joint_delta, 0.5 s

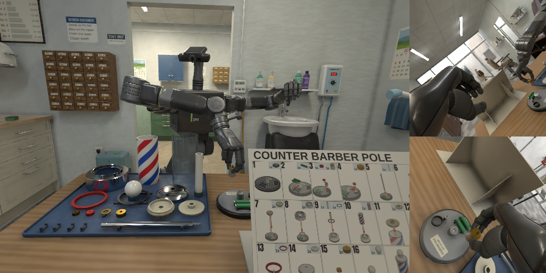R joints 109 34 -108 99 -115 63 -108, 567 -118 143, -1 0 -100, 100 4 -1, 17, tips 15 31 123, 24 64 125, 6 63 125, -10 43 56, -22 42 51. L joints 83 89 -58 115 142 -36 -46, 443 269 365, 48 -51 -71, -39 60 -69, 16, tips 15 -31 124, 21 -62 125, 4 -62 126, -12 -62 122, -28 -65 109. Torso joints 252. Base. Camera 1103 -506 397, -87 45 -22, 46 89 2

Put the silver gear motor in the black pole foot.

R422393491386496365368485t502514496i499492498m500493497r500500500l501500500 L501500501501498500503501t500500500i500499500m500500500r500500500l500500500 B500500500
